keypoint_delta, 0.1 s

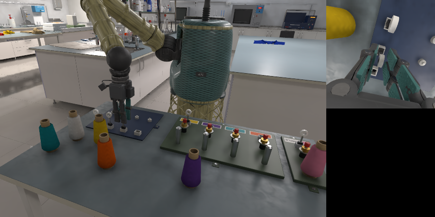R -152 381 718, 0 100 0, 34 0 94, 22. Camera 455, 1 43 90, 100 -3 0

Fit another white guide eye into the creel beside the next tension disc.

R500500500508500521493500480
